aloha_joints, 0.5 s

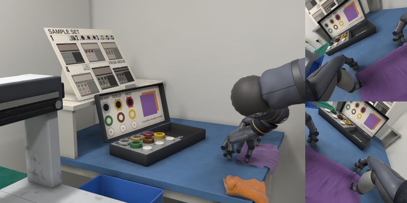R joints 47 42 -66 87 44 -43 33, 611 -178 19, 4 12 -99, 95 30 7, 43, tips 15 18 125, 26 77 127, 6 74 126, -10 41 61, -21 40 56. L joints 67 17 -102 92 24 -77 112, 554 6 19, 11 -11 -99, -95 -29 -7, 42, tips 15 -19 125, 25 -76 127, 7 -76 126, -10 -41 62, -22 -39 56. Torso joints 767. Base. Camera 27 961 432, 69 -70 -20, -71 -70 0
[1.175, 0.289, -1.780, 1.602, 0.411, -1.335, 1.957, 0.43, 0.015, -0.019, 0.125, 0.025, -0.076, 0.127, 0.007, -0.076, 0.126, -0.010, -0.041, 0.062, -0.022, -0.039, 0.056, 0.823, 0.728, -1.149, 1.513, 0.770, -0.743, 0.571, 0.45, 0.015, 0.018, 0.125, 0.026, 0.077, 0.127, 0.006, 0.074, 0.126, -0.010, 0.041, 0.061, -0.021, 0.040, 0.056, 0.767, 0.000, 0.000, 0.000]

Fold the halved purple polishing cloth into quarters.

[1.169, 0.287, -1.781, 1.603, 0.406, -1.339, 1.961, 0.62, 0.015, -0.009, 0.124, 0.024, -0.083, 0.125, 0.006, -0.083, 0.126, -0.010, -0.041, 0.065, -0.022, -0.039, 0.059, 0.820, 0.730, -1.148, 1.514, 0.768, -0.740, 0.571, 0.60, 0.015, 0.011, 0.125, 0.024, 0.083, 0.125, 0.006, 0.083, 0.125, -0.010, 0.041, 0.064, -0.021, 0.040, 0.059, 0.766, 0.000, 0.000, 0.000]
